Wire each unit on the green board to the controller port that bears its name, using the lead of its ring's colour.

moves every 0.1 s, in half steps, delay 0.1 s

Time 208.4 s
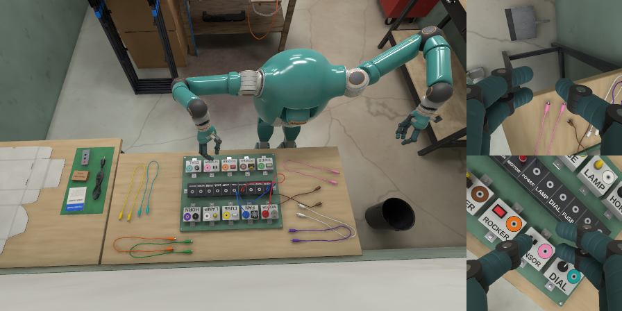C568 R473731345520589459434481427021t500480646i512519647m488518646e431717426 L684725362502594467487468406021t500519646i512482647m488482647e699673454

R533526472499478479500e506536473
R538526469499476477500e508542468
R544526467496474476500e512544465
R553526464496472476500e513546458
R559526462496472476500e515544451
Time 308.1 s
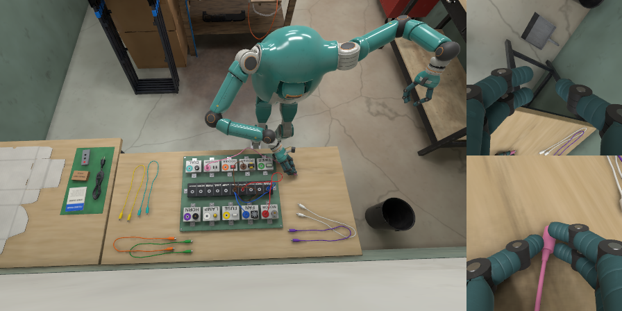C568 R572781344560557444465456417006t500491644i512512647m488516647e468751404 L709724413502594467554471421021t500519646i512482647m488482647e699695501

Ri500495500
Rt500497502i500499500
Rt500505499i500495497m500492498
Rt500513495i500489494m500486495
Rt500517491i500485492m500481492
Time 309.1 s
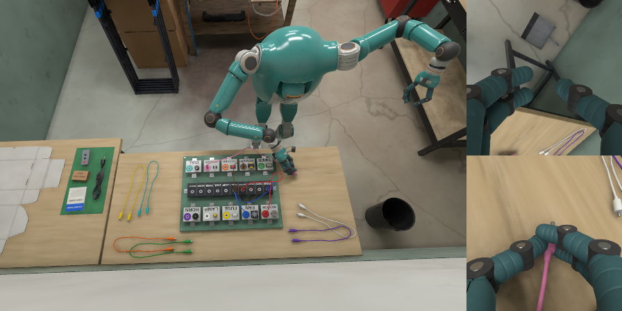C568 R571777343559558444465456417000t500495642i512500643m488516647e468748402 L709724413502594467554471421021t500519646i512482647m488482647e699695501

R500470500t500503499i500499500m500489496e499484492
Ri500499500e501494497
Rm500490496
Rt500505498
R500496500
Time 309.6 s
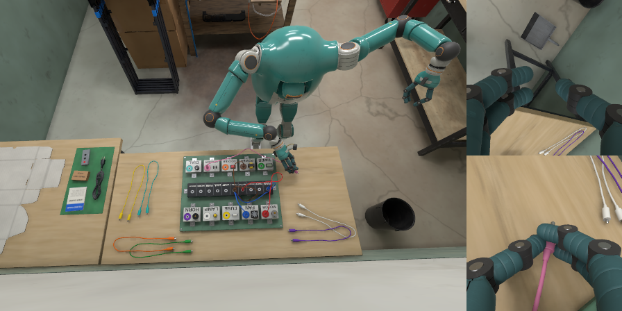C568 R571771343559558444465456417000t500493643i512502644m488515647e467745400 L709724413502594467554471421021t500519646i512482647m488482647e699695501

R499478498
R495458497497498503500
R475438495491490511500
R453426490484482522500
R429426483478476530500t500507497i500497498m500489496
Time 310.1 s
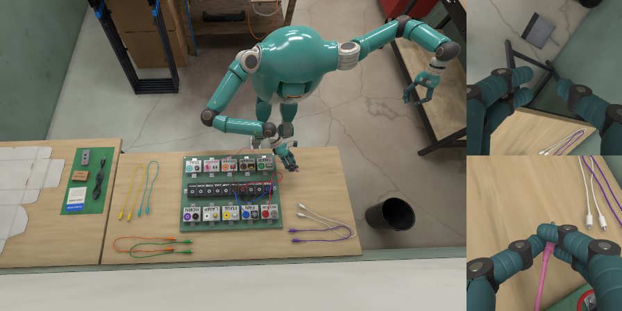C568 R569763343559559444469452418000t500493643i512502644m488515647e465738398 L709724413502594467554471421021t500519646i512482647m488482647e699695501

R413434480473472534500t500506498i500498499m500490497
R402446478473466538500
R393458476471464541500
R391470475469462542500
R393480476470460544500t500506497i500497499m500489496
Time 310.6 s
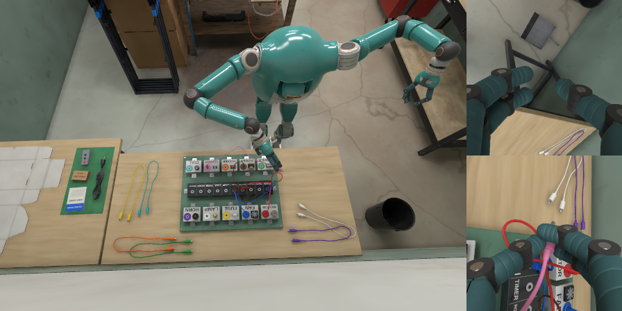C568 R542745336553564445517428433000t500493644i512502644m488516647e449712406 L709724413502594467554471421021t500519646i512482647m488482647e699695501

R398488477471458545500
R400492476471458545500t500508497m500488496
R400496476472456543500i500496498
R400498478474456542500t500510496i500495498m500486495
R401500480475456544500t500512494i500493497m500484494e490478527
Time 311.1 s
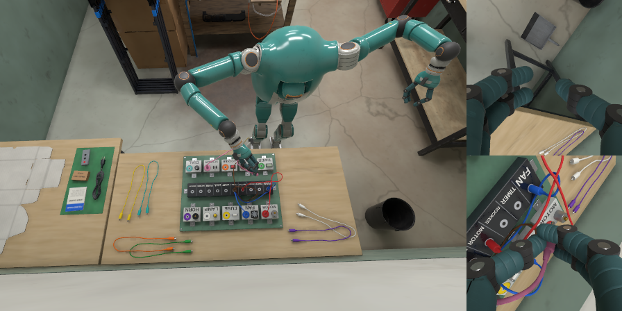C568 R513742330548570447566432470000t500493644i512501645m488516647e440699419 L709724413502594467554471421021t500519646i512482647m488482647e699695501

R402500478473456545500t500515492i500491495m500482493
R402500478474454542500t500517491i500489494m500480492
R400506478476454544500t500518490i500488494m500479491
R398504477476454544500
R396506477478452543500i500489494m500478491
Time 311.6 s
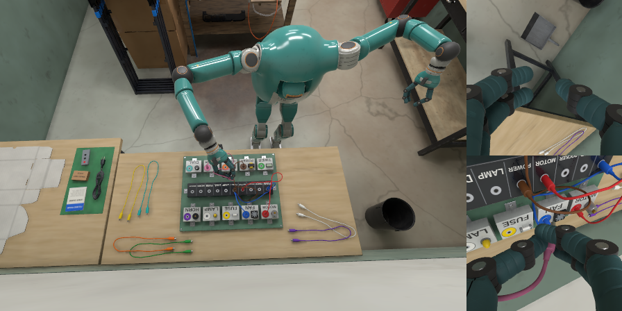C568 R488742324542574448590459513000t500495644i512500644m488515647e438697424 L709724413502594467554471421021t500519646i512482647m488482647e699695502

R393510476478452543500t500518490
R391514475480452540500
R391524477482454540500e508520479
R395530476483458537500e511522471
R409538479487464530500e515530468
